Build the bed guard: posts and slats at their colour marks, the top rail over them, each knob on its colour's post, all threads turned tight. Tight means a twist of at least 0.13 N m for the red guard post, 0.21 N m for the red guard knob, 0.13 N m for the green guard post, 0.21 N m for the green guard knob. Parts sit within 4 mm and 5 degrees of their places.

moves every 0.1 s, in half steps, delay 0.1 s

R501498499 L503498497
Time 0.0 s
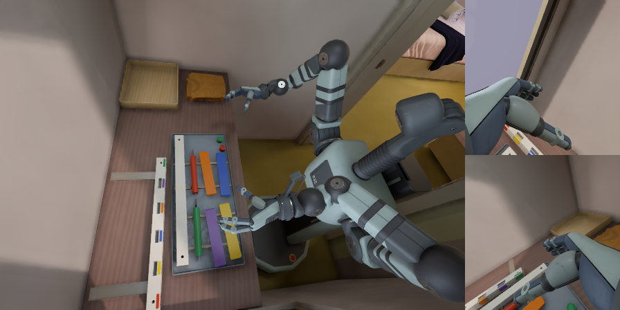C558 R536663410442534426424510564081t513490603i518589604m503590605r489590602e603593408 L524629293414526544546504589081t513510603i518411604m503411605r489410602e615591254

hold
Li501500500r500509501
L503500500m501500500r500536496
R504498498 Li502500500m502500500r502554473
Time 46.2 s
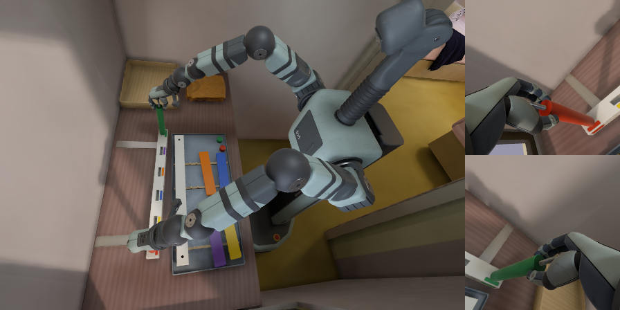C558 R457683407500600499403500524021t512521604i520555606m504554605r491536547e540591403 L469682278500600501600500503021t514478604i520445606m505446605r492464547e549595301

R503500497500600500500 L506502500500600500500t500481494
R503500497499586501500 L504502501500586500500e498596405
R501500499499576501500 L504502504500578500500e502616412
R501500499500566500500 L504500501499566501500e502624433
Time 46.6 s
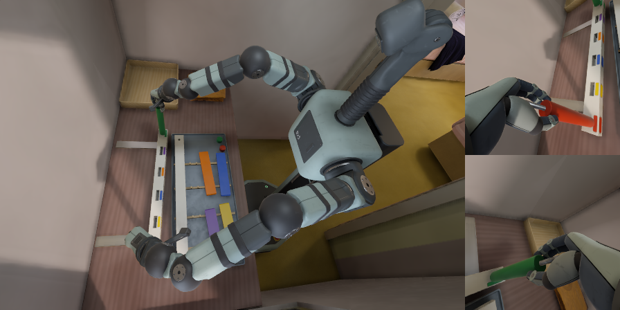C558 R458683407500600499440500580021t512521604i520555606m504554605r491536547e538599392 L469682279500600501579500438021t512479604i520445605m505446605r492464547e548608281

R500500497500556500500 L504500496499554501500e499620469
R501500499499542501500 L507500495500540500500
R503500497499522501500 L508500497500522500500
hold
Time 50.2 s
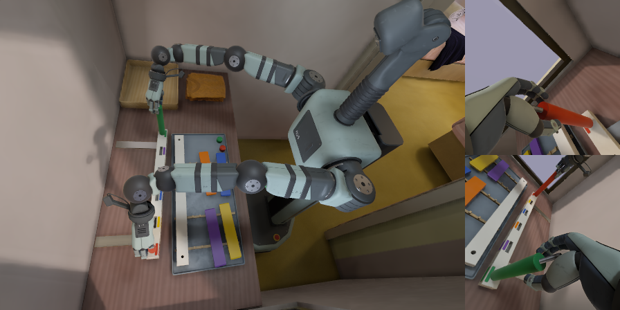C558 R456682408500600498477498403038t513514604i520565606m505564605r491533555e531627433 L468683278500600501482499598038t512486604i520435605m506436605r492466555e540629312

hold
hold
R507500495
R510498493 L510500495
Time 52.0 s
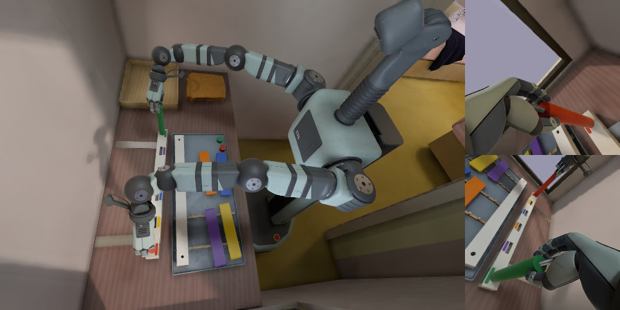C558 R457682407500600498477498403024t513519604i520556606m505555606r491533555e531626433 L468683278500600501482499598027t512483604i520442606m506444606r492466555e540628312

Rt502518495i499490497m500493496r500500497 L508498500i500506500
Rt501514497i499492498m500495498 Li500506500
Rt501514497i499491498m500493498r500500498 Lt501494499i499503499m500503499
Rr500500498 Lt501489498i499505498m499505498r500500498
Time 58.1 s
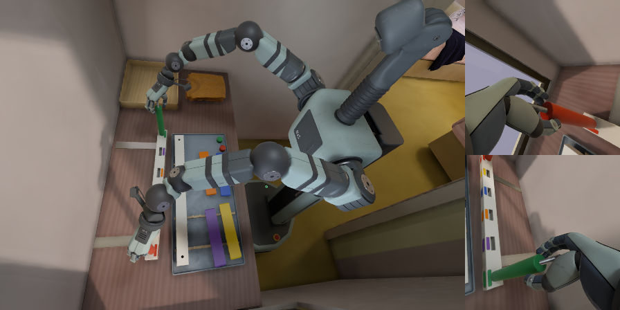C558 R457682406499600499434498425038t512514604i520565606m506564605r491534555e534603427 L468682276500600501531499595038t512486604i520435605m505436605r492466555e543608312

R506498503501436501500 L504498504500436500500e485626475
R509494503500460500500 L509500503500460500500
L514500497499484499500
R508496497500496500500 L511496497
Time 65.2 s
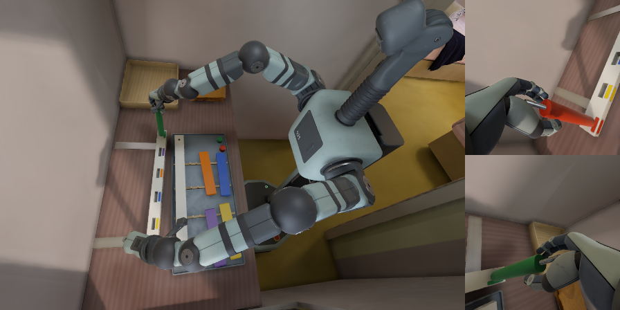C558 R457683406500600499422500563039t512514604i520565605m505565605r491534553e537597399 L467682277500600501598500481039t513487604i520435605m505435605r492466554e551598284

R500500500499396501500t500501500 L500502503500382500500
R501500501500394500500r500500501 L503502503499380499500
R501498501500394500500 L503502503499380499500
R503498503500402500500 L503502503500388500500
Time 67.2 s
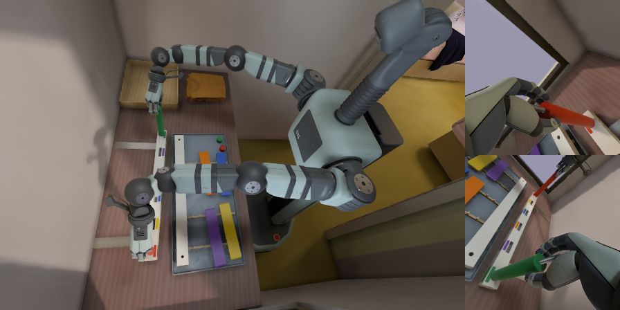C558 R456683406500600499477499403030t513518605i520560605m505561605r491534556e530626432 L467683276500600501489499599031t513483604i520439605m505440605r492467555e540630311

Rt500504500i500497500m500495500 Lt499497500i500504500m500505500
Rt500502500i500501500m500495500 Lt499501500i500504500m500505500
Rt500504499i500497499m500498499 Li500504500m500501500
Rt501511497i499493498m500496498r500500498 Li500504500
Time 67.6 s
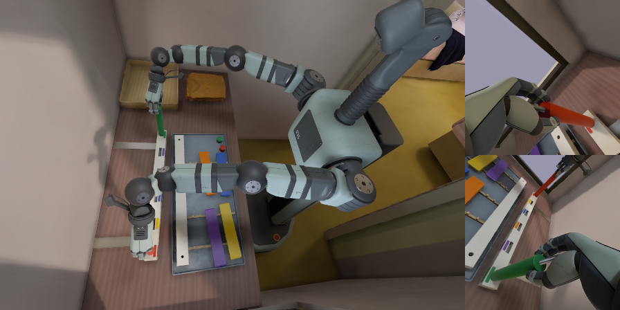C558 R456683406500600499477499403024t513521605i520558606m505556606r491534556e530626432 L467683276500600501489499599025t513482604i520444605m505444606r492467555e540629312

Rt501515496i499492498m500494497 Li500504500
Rr500500497 Lt500499500i500501500m500501499
Ri499492498m500493497 Lt501492499i499502499m500504498
Rr500500498 Lt501487497i499505498m500507497r500500498
Rr500500498 Lt501485497i499506498m500507498
Li499507498m499508498r500500497
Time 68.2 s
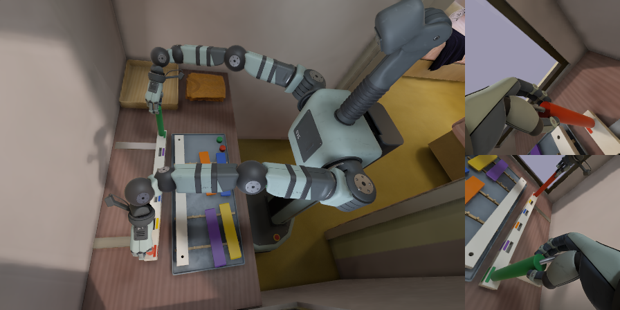C558 R456683406500600499477499403022t512522604i520557605m505556605r491534552e530626432 L467683276500600501489499599022t513481604i520447605m506446605r492467554e540629312

R507498495m500494498r500500498
L508498500t501486497r500500498
Rt502514496r500501498 Li499507498m500508497r500500498
Lt501485496r500500498
Li499508498r500500498
R505498494500510500500t502515496r500501498 L508498500501510501500t500484496r500499498
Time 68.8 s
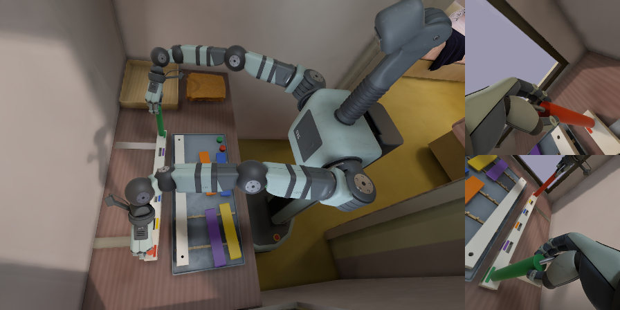C558 R456683406500600499477499403022t512522604i520557605m505555605r491535549e530626432 L467683276500600501489499599022t513480604i520447605m505446605r492467550e540629312

R507498493500534500500 L508498497501532501500m500509497e506434517
R507498493500558500500t502517495m500493497 L508500497500556500500t500483495m500509496e514402508
R507498495499576501500t502520494i499492499r500501499 L510500498500574500500t500481495i498509497m500510496r500499499e519396479
R507496495499586501500t503521493i499492498m500493497 L507500498500584500500e527404457
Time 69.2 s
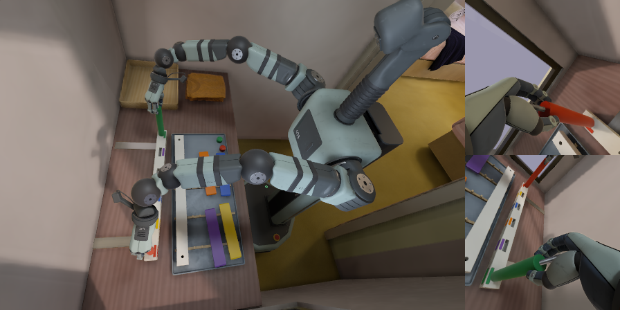C558 R456683406500600499456499410022t512521604i520556605m505554605r491536547e532614431 L467683277500600501511499599021t513480604i520447605m505446605r492466548e541617314

R505498494500596500500 L506500497500596500500t500482495
R504498496500610500500m500492497 L504500498500610500500r500499499
R504498496501618499500t504520494i499491498 L506500500501618501500
R504498496501620499500 L506500500503620500500
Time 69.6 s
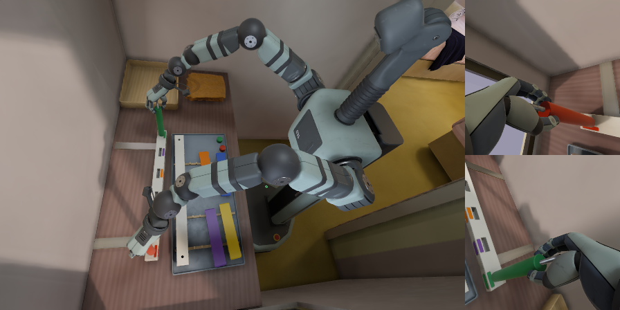C558 R456683405500600498409499458021t512522604i520556605m505555605r491537547e538594420 L468683277500600500572500570021t513480604i520447605m506446605r492465547e547597304

R503498497501622501500 L503500500503622500500
R500500497501624501500 L501500499501624501500
R501498499500620500500 L501500499501618501500
R503498500500612500500 L504500498500610500500
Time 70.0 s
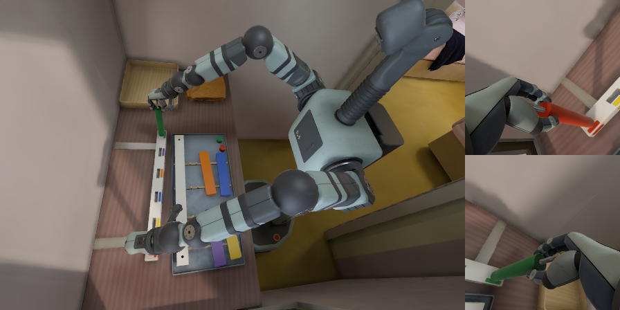C558 R457683405500600499409500541021t513522604i521556606m505555605r491537547e539593403 L467682277500600501600500491021t512480604i519447605m506446605r492464547e551597286

R501500501500600500500 L504500501499600501500e490618428
R501500501500586500500 L504500498499586501500e492632447
R503498500500566500500 L504498496499566501500e488624475
R504500498500538500500 L507498493500536500500
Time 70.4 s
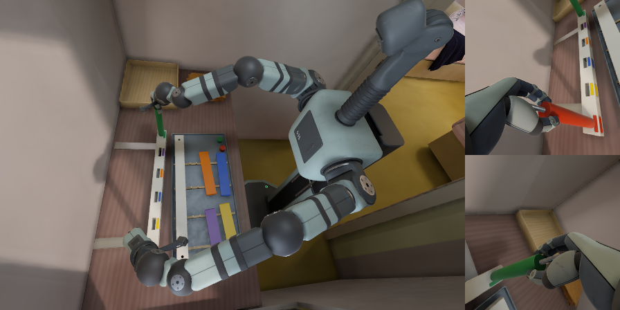C558 R457684406500600500459500591021t513522604i521556606m505555605r491537547e534611390 L467682277500600501569501427021t513481604i519448605m506447605r492464547e549617273

hold
hold
hold
hold
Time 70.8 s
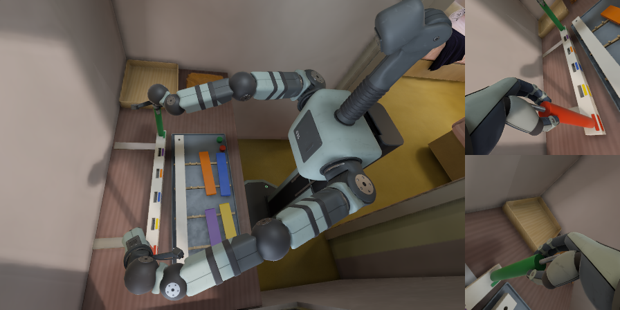C558 R457684406500600500475500597021t513522604i521556606m505555605r491537547e533619387 L467682277500600501556501417021t513480604i519447605m506446605r492464547e548627272

hold
R506500505i498490497
R505500507
hold
R506500505
hold
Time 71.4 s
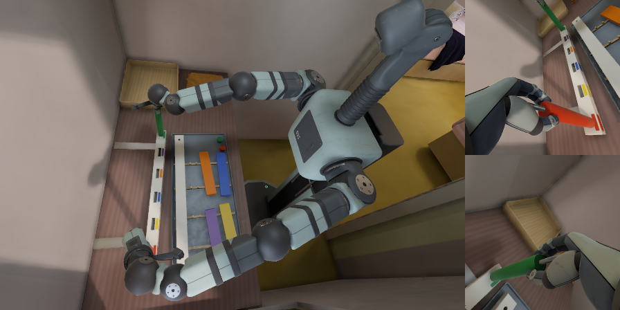C558 R457684406500600500474500597021t513522604i521556605m505555605r491537547e533619388 L467682276500600501556501417021t513480604i520446605m506446605r492464547e548627272

hold
R505500507499498501500t503515496i498493498m500494498 Lt499487497i499507498m499509497
Rt501505499i499498499m500498499 L507498495499496501500t500495499i500502499m500503499
R503500506500498500500t499500500i500501500m500501500 Lt500501500i500499500m501500500
R502500504500496500500t499500500 L505500494499496499500m500499500
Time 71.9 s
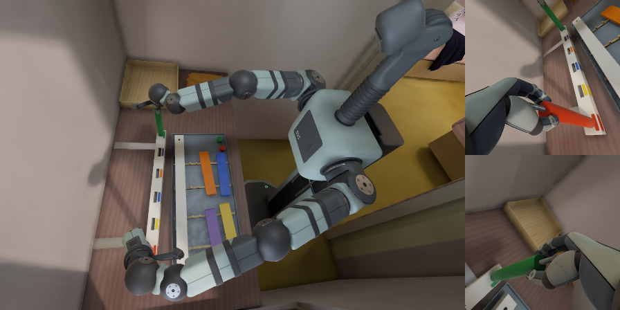C558 R457684406500600499473501596022t513521605i520556605m506554605r491537547e533618388 L467682276499600501557502418022t513480604i520446605m505445606r492464547e549626272

R503500503500496500500i500501500m500502500 L504500496499496499500t500501500i499500500
R503500506500492500500t500500499i500502500 L504500498500492500500t500501500i499500500m500500499
R503498506500474500500t500499499i500504500m500503500 L506498500499474501500t500503500i499499500m500498500
R503498506500450500500t501495499i500507500m500507500r500499502 L506498503499450499500t500506500i500493499m500493499r500501502
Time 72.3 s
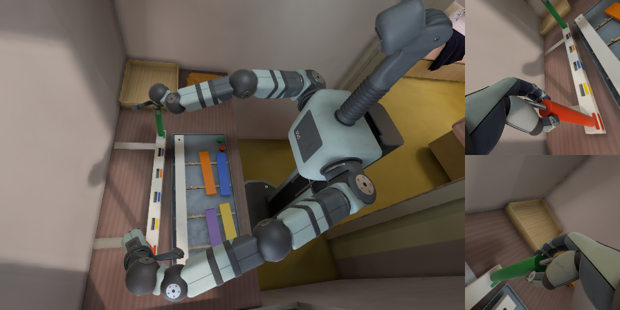C558 R456684406500600499470501595026t512518605i520557605m505556605r491537547e533617388 L467682276499600501560502420026t513481604i520443606m505443606r492464547e549625272

R504496504500422500500t501495500i500506500m500507500r500498505e519406545 L507494504501422499500i500492499m500492500r500502505
R506498503499402501500t500495500r500498506 L507496504500404500500t500503500r500502505e505396559
R506498503499390501500t500499500r500498506 L507496501500392500500i500498500m500498500r500501505
R503500500499384501500r500499504 L504498501500386500500r500500504
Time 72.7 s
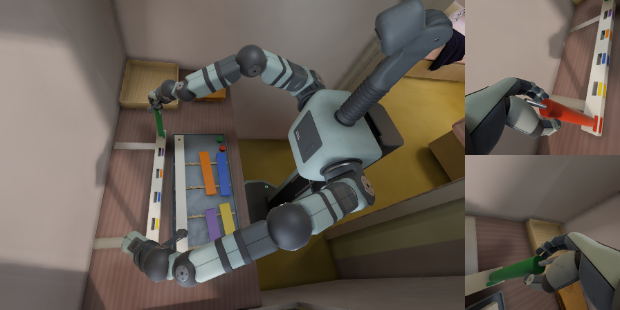C558 R456684406500600500427500568038t513513604i520564605m506563605r491535551e537599397 L467682276500600501591501459038t513486604i520435605m506436605r492466551e551603278

R500500500500382500500 L501502501499384499500
R500500500500380500500t500501500r500500501 L499502501499382499500r500500502
R500500503500380500500r500500501 L500502503500382500500t500499500
R500500503499380501500 L502502504500382500500
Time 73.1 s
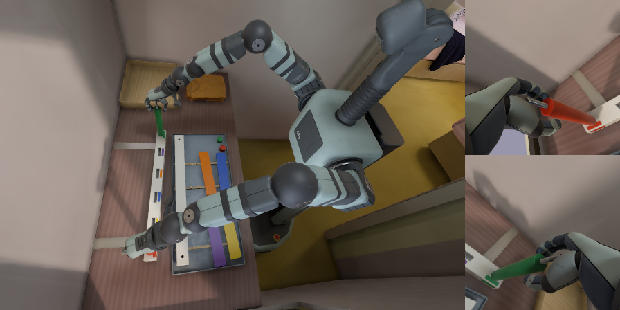C558 R456683405499600499400499491038t513514604i520564605m506564605r491534555e539592414 L467682275500600501592500540038t513486604i520435605m506436605r492466555e550594294

R501500501500386500500 L503504503500388500500
R504502501501392499500 L504504501501394499500e459612571
R506502500500402500500e469632554 L506504500503404500500e467632556
R504500501501418501500e477638533 L502502504501420501500e477644522
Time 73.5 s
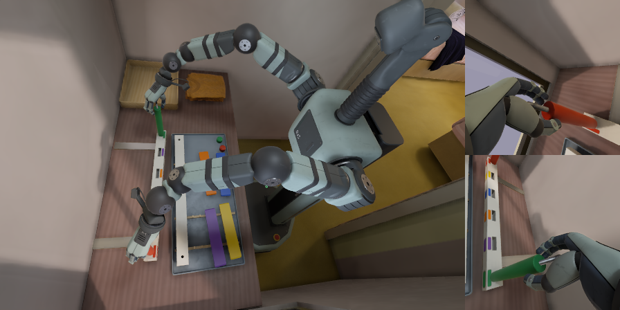C558 R456683405500600498439499421038t513514604i520564605m506564605r491533555e533606428 L468682275500600501534499594038t513486604i520435605m506436605r492466555e543608309

R506496505501444501500 L503502506501444501500
R509498503500472500500 L509502505501472499500
R510496498 L513500498
L511498497500500500500
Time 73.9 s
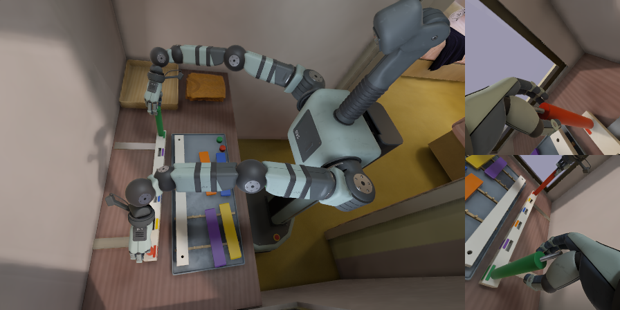C558 R455683407499600499477498403038t513514604i520564605m506564605r491533555e530627432 L467683276500600501492499600038t513486604i520435605m506436605r492466555e540629312

hold
hold
L507500498
R505498491
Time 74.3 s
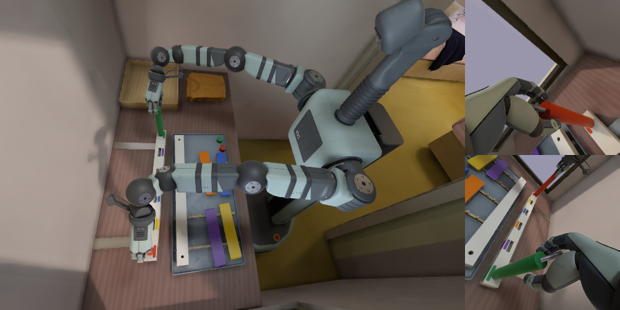C558 R456683407499600498477498403038t513514604i520564605m506564605r491533555e530627432 L467683276500600501492499600038t513486604i520435605m506436605r492466555e540630312

hold
hold
hold
hold
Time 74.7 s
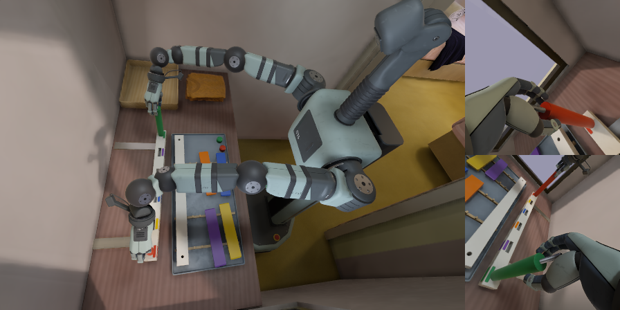C558 R455683406499600498477498403038t513514604i520564605m506564605r491533555e530627432 L467683276500600501492499600038t513486604i520435605m506436605r492466555e540629312

Rt500503500i500496500m500497500 Lt500497500i500503500m500504500
R507498495t500505500i500495500m500496500 Lt500495500i500504500m500505500
Ri500495500m500496500 L508498500i500504500m500505500
Rt499504500i500495500m500496500 Lt500496500i500504500m500505500
Rt499503500i500495500m500496500 Lt500501500i500504500m500505500
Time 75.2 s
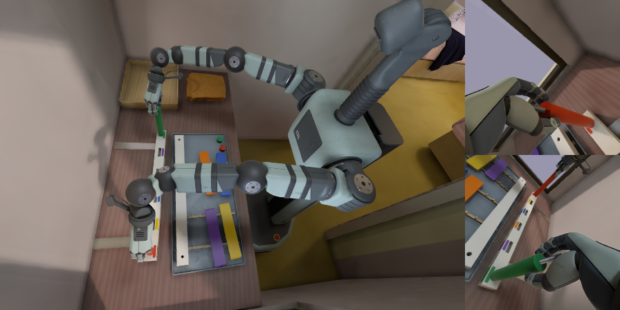C558 R455683406499600498477498403030t513518604i520560605m505560605r491533555e530627432 L467683276500600501492499600031t513482604i520439605m506440605r492466555e540629312

Rt500503500i500494500m500496500 Li500504500m500505500
Rt500503500i499500499m500496500 Li500504500m500505500
Rt500499500i499500499m500496500 Li500504500m500501500
Rt500501500i499497499m499500500 Li500504500m500499500
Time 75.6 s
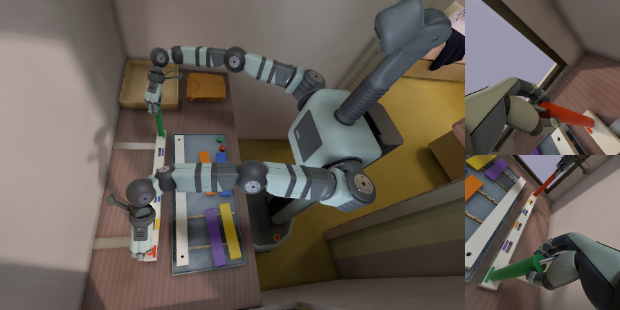C558 R455683406499600498477498403024t512520604i521557606m505556605r491533555e530627431 L467683276500600501492499600027t513483604i520444605m506445606r492466555e540629312

Rt501508498i499493499m500498499r500500499 Li500504500
Rt501515497i499490499m500495498r500500497 Li500505500
Ri499491498m500494498 Lt500493499i500502499m500504498r500500499
Ri499491498 Lt501487498i499504498m499507498r500500497
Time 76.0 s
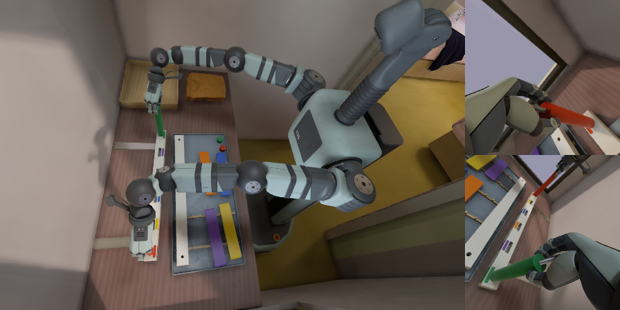C558 R455683406499600498477498403023t513521604i520556606m505555605r491534554e530627431 L467683276500600501492499600026t513484604i520447606m506444606r492466555e540629312

Rm500494498r500500498 Lt500490498i499503498m499505498
Rt501514496i499490497r500500498 Lt500489498i499505498m500505498
Rr500500498 L508500500t501488498i499506499m500506498r500500498
Rt501515496r500500498 L510500501t501487497i499507498m500507498r500500498
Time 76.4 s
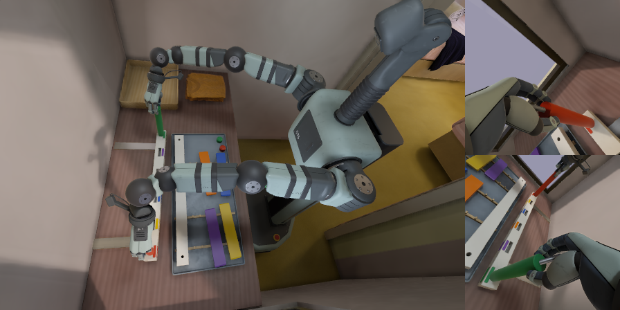C558 R455683406499600498477498403022t512521604i520556606m505555605r491534551e530627432 L467683276500600501492499600022t513481604i520447605m505446605r492466553e540629312

Rm499494497r500501498 Lr500500498
Rm499493497r500501498 Lt500487497r500500498
Rt502516495i498490497r500501498 Lt500485496i499508497m500508496r500500498
R508498497501512501500 L508498500500512500500t501483495i499509497m500509496r500500498
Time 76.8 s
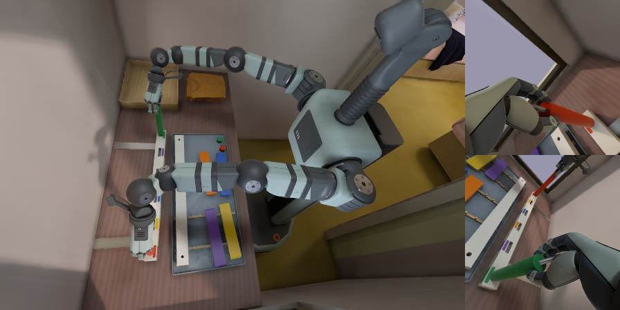C558 R455683406499600498477498403021t512521604i521556606m505554604r491534549e530627432 L467683276500600501492499600022t513481604i520447605m505446605r492466550e540629312

R507498495500536500500t502517495i498489497r500501499 L507500498500536500500t501482495m499510496r500499498
R508498494500560500500r500501499 L508500497500560500500m499509497
R507498495500578500500 L510500498500578500500
R506498497500590500500t503519494i498489497m500493498r500501499 L508500500500590500500
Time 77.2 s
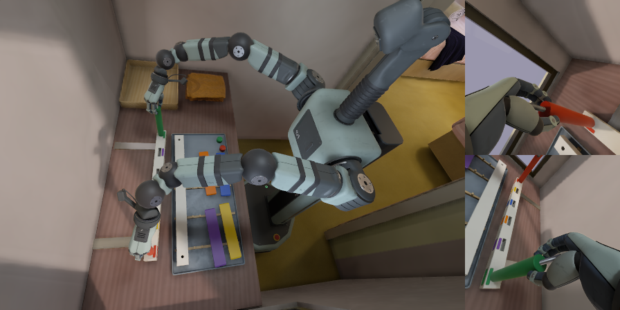C558 R456683405499600499449498414021t511521604i520555605m505554604r491536547e532614431 L467683276500600501522499597021t514480604i520447605m505446605r492465548e541617312

R504498496500604500500 L506500500500604500500t500482495r500499499
R504500496500612500500 L506500500500612500500
R503500497500618500500t504520494 L506500500501618501500
R503500497500620500500 L504500498501620501500
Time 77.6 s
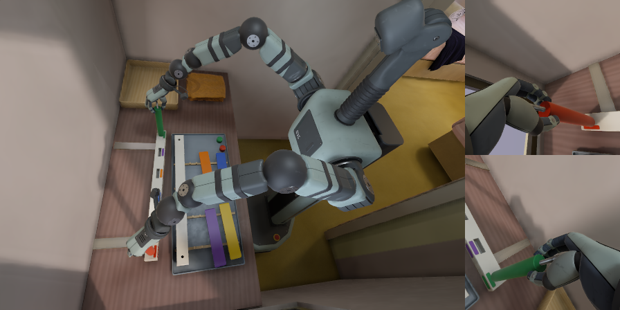C558 R456683405499600499404499472021t511521604i520555606m505554605r491536547e538594420 L468683277500600500583500556021t513480604i520447605m505446605r492464547e548596300

R503500497500622500500 L501500499501622501500
R503500497500620500500 L501500499500620500500
R503500497500616500500 L503500500500616500500
R501500499500608500500 L504500501500610500500e490606425
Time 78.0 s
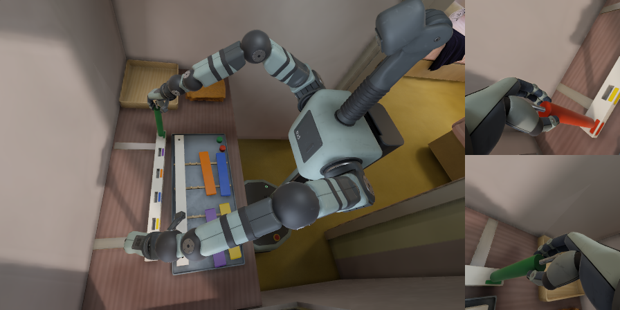C558 R456684405499600499416499554021t512521604i520555606m505554605r491536546e538594403 L467682277500600501597500474021t513480604i520447605m505446605r492464547e552598283

R503500500499598499500 L504500498500600500500
R503500500499582499500 L504500496499582501500e485638467
R504500498499554499500 L508500494499552501500
R506500497 L510498495500522500500t498482495m500509496
